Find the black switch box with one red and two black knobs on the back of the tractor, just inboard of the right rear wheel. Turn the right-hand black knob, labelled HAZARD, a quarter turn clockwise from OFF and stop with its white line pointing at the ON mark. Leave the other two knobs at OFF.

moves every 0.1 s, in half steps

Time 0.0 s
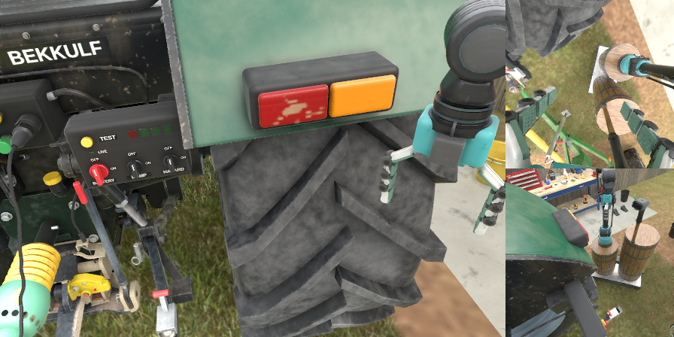C536 R558595348500600500582500443116

R501498497500500500486
R492500498503492501500
R480504499508480502472
R461508500514466500500
R443512502522450500460
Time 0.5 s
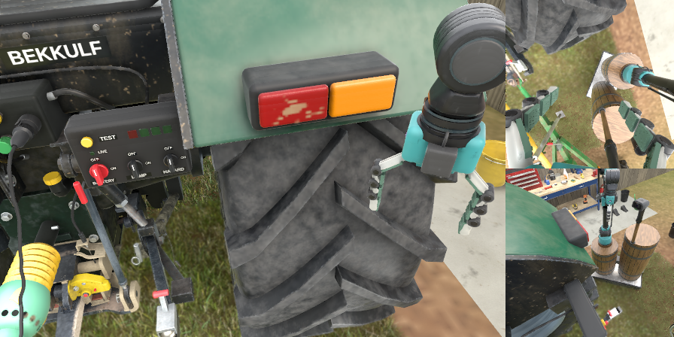C536 R554597348499600506589503455111

R425518508527436496463
R416520509530426494460
R408520515534422489500
R409520516536422485475
R409520519537424480500
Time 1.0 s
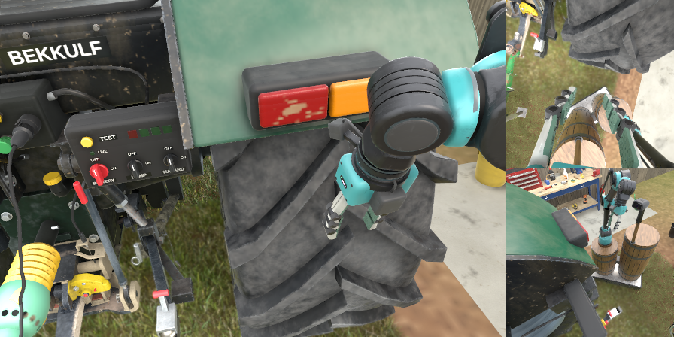C536 R528603353494594535596495529049

R411520522536426475486
R410518525538428471500
R412518527541428467500
R414518530540432463500
R415518532539434458500
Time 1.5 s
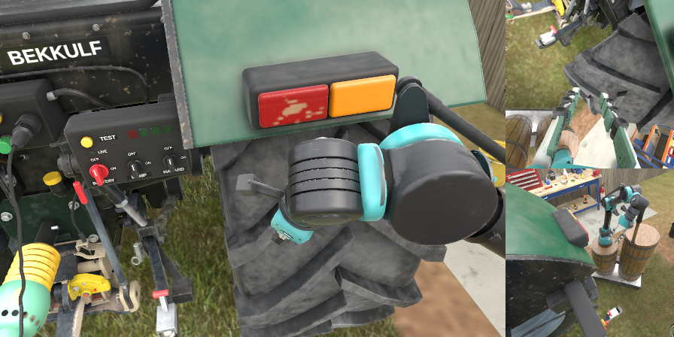C536 R504609360490579561551452571040

R414516534542438454500
R416516536544442451500
R418516539543446446500
R417516542544448443500
R420514545544452441500
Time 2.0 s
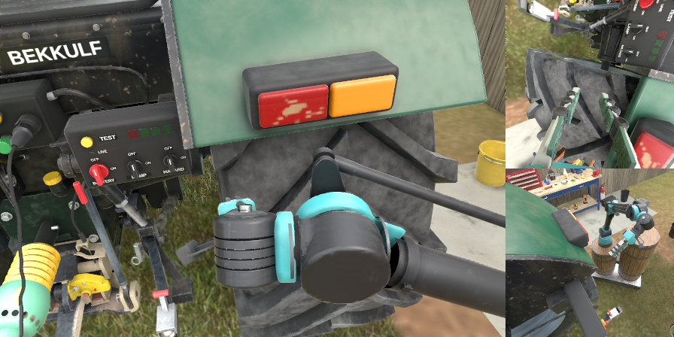C536 R483613370486559580489419558040

R422514549545456438500
R424514552543462436500
R426512555544466433500
R430510560546470432500
R434510563546474429500
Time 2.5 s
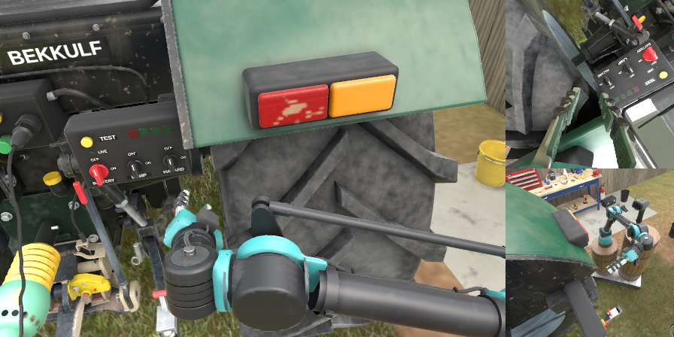C536 R460618386484529594423437506040

R440508565545480431500
R450506566542486435500
R461504563536490443500
R470502559530494452500
R479500551524496464500
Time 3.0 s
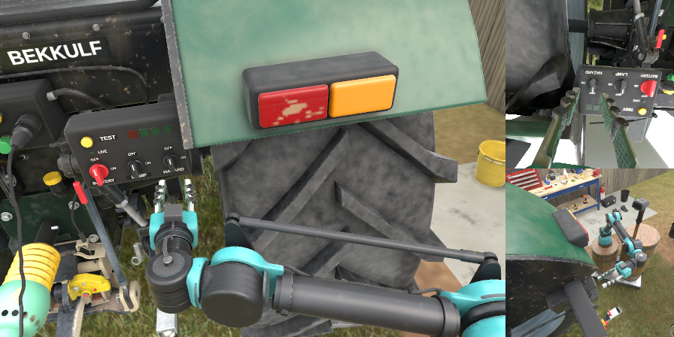C536 R448620403483505598402488484040

R485498542516498474500
R493496532509498484500
R498496521504498492500
R501498512503500498500
R499498503502500499500
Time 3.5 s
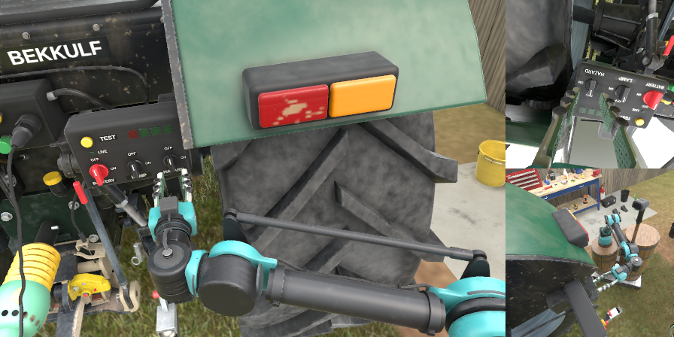C536 R446620410483500598402500483040

hold
R503496498
hold
hold
hold
R504494495
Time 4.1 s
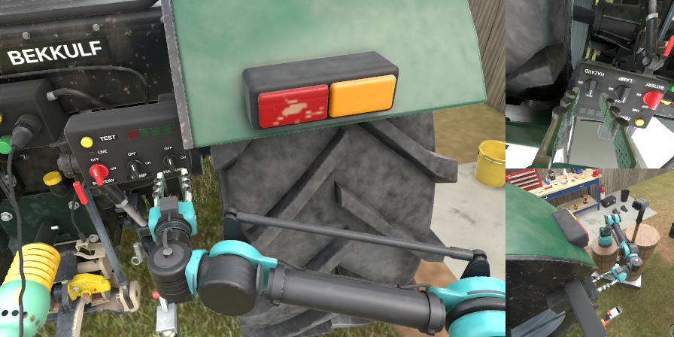C536 R446620410482500598402500482040

hold
hold
hold
R495500513
R489502530500500500494
R488502542
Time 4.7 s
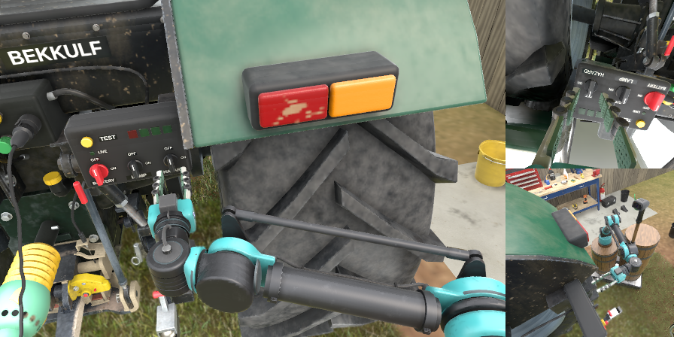C536 R445620412482500598402500482040

R490500546501500502488
R493498543
R494498533
R498496518
hold
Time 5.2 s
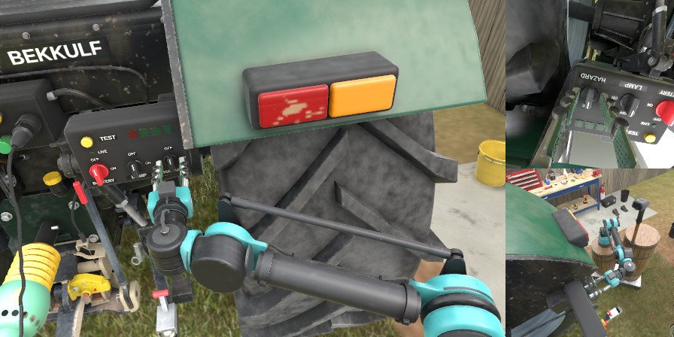C536 R442620423483500598402500483040

hold
R502498496500500500468
hold
hold
hold
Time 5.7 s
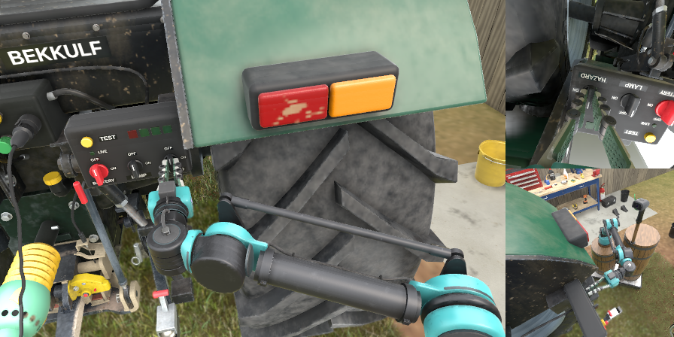C536 R443620423482500598402500482012

hold
hold
R502496499499500503500
R502496499495500525500
R502496499491500550500
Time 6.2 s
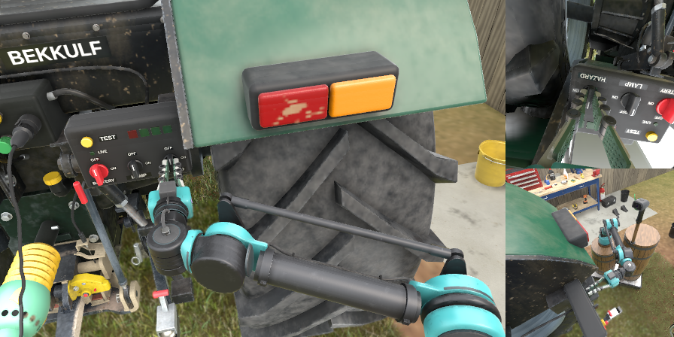C536 R443620423483500598402492483011

R502496499488498574500
R502496499483498592500
R502496499481500600500
R502496499481500603500
R502496499481500603500
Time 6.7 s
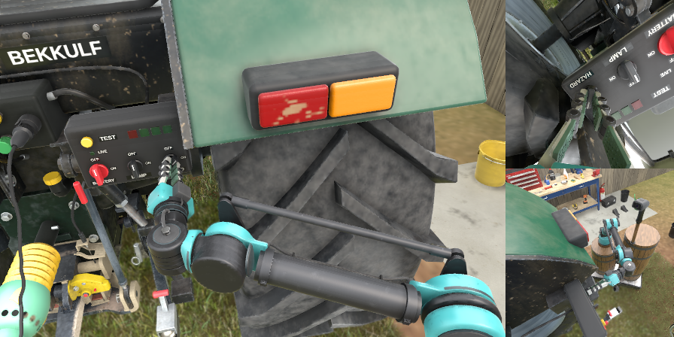C536 R443620423482500598440421489011

R502498499483500599500
R502498499486500582500
R502498499489500561500
R502498499494500533500
hold
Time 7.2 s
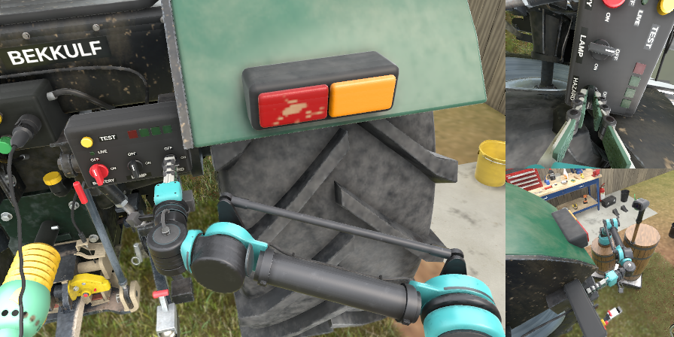C536 R443620423482500598500400500011

hold
R502498499499500503528
hold
hold
hold
hold
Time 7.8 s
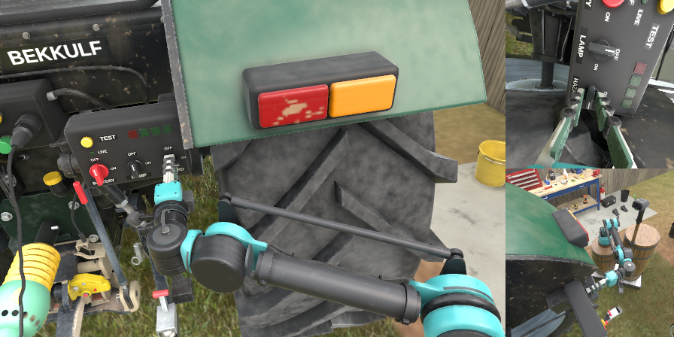C536 R442620423482500598501400500023

hold
R503496493
R505496479
R508496463
R512496440
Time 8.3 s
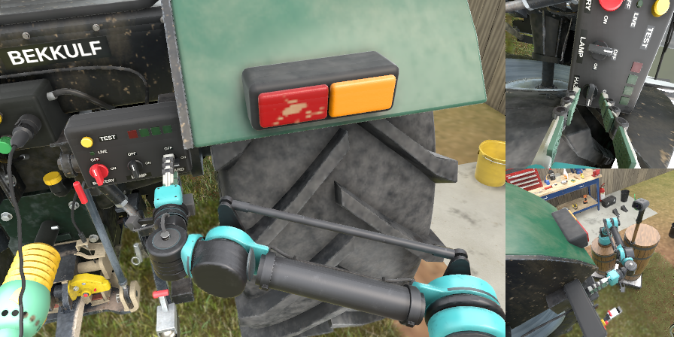C536 R443620420482500598502400500040

R517496425
R515496417
R516498421
R514498435
R509498453
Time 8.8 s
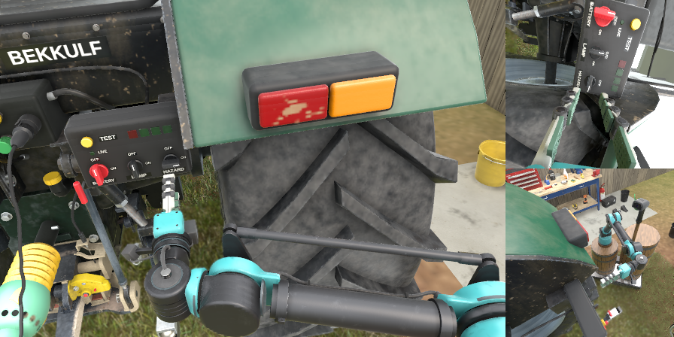C536 R447620400482500598502400500040

R505496475
hold
hold
hold
hold
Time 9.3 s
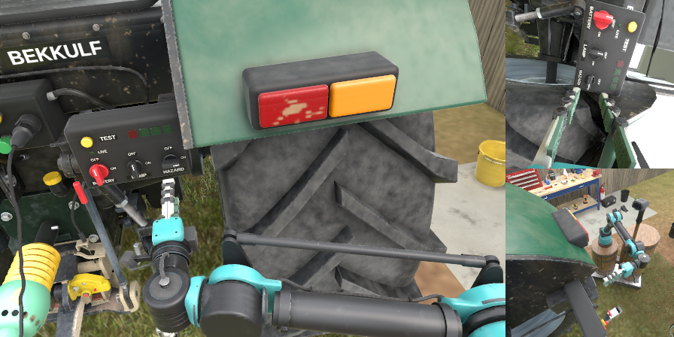C536 R447620397482500598502400500040

hold
hold
hold
hold
hold
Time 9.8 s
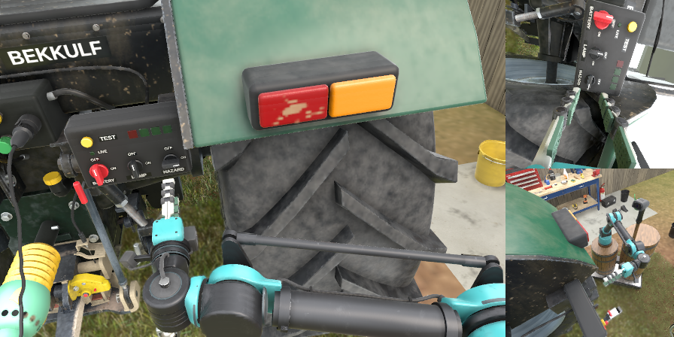C536 R447620397482500598502400500040

done
